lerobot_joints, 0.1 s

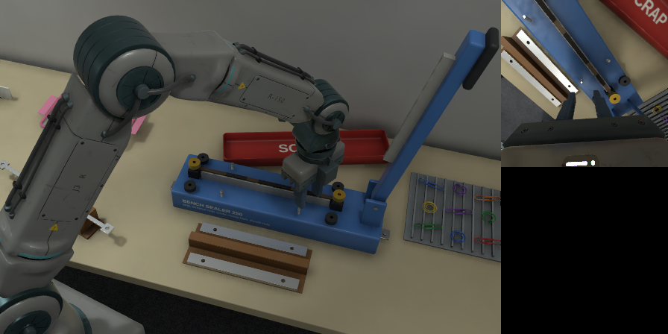R joints 25 31 -8 97 5 52 77, 511 -276 123, 0 -1 -100, 93 -38 0, 34. Torso joints 497. Base. Camera -138 -466 951, 60 29 -75, 45 -89 2
{"j1.pos": 25.4, "j2.pos": 31.4, "j3.pos": -8.0, "j4.pos": 97.1, "j5.pos": 4.7, "j6.pos": 51.5, "j7.pos": 77.2, "grip.pos": 31, "t1.pos": 497.0, "forward.pos": 0.0, "left.pos": 0.0, "turn_left.pos": 0.0}

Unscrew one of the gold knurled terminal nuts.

{"j1.pos": 20.9, "j2.pos": 34.0, "j3.pos": -14.8, "j4.pos": 93.4, "j5.pos": 9.7, "j6.pos": 53.5, "j7.pos": 100.3, "grip.pos": 31, "t1.pos": 497.0, "forward.pos": 0.0, "left.pos": 0.0, "turn_left.pos": 0.0}
